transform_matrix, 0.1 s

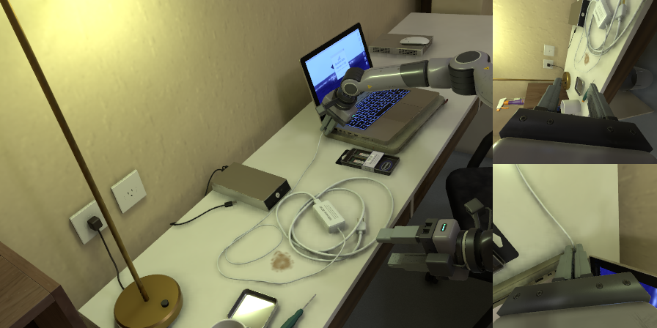R 342 -816 43, 32 -40 -86, 54 -67 51, 8. L 391 -194 155, 72 -60 -34, -28 21 -94, 50. Camera 616 358 780, -1 -83 -56, -98 13 -18
right matrix: 0.781 0.537 0.318 0.342 0.624 -0.673 -0.398 -0.816 0.001 0.509 -0.861 0.043; gripper: 0.008
left matrix: -0.635 -0.276 0.722 0.391 -0.772 0.206 -0.601 -0.194 0.017 -0.939 -0.344 0.155; gripper: 0.050

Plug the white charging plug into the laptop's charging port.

right matrix: 0.790 0.522 0.322 0.336 0.613 -0.667 -0.424 -0.818 -0.007 0.532 -0.847 0.039; gripper: 0.000
left matrix: -0.635 -0.273 0.723 0.390 -0.772 0.207 -0.601 -0.194 0.014 -0.939 -0.342 0.155
